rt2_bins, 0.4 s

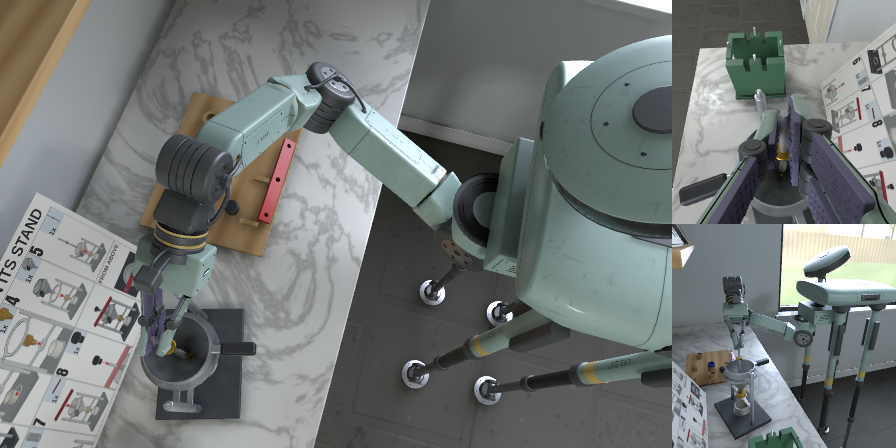R 649 338 310, 6 77 -64, 100 -8 1, 6. Base. Camera 428 382 1045, 4 -34 -94, -97 -26 5

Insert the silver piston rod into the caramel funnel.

0 127 128 98 128 128 128 255 128 128 128
